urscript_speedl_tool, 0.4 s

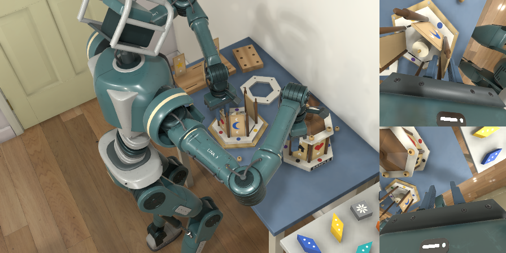R 183 1171 947, 0 100 0, 14 0 -99, 36. L -33 1300 1206, 0 100 1, -88 1 -48, 26. Base. Camera 1413, -9 74 66, 99 12 0

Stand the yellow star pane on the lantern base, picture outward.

speedl(in_tool([0.000, 0.000, 0.000, 0.00, 0.00, 0.00]), a=5) # right
rq_move(171) # right
speedl(in_tool([-0.006, -0.001, -0.127, 0.00, 0.00, -0.02]), a=5) # left
rq_move(196) # left
set_base([0.000, 0.000, 0.000])
